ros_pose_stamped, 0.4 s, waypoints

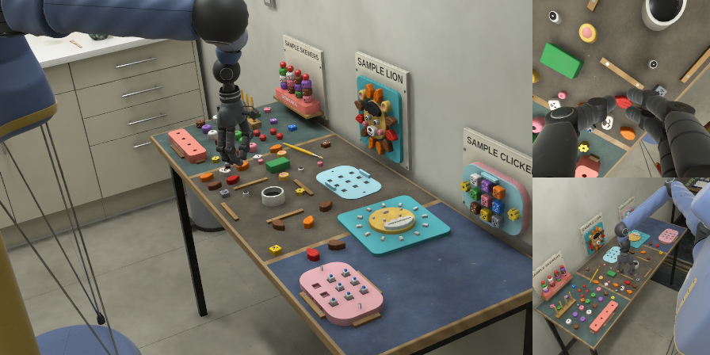R 535 -449 888, 0 0 -100, -98 -20 0, 14, tips 0 -19 177, 15 18 178, -15 18 178. Base. Camera -620 -1880 1735, 59 67 -45, 71 -70 -11
pose: {position: {x: 0.5346, y: -0.4489, z: 0.8883}, orientation: {x: 0.776, y: -0.631, z: -0.002, w: 0.000}}
gripper: {position: 0.0140}
thumb: {thumb_x: 0.0000, thumb_y: -0.0190, thumb_z: 0.1768}
index: {index_x: 0.0152, index_y: 0.0176, index_z: 0.1784}
middle: {middle_x: -0.0152, middle_y: 0.0176, middle_z: 0.1777}
base: {forward: 0.0000, left: 0.0000, turn_left: 0.000}

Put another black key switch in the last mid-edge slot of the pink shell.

pose: {position: {x: 0.5826, y: -0.3328, z: 0.8823}, orientation: {x: 0.875, y: -0.485, z: -0.003, w: -0.003}}
gripper: {position: 0.0134}
thumb: {thumb_x: 0.0000, thumb_y: -0.0200, thumb_z: 0.1768}
index: {index_x: 0.0152, index_y: 0.0185, index_z: 0.1784}
middle: {middle_x: -0.0152, middle_y: 0.0186, middle_z: 0.1782}
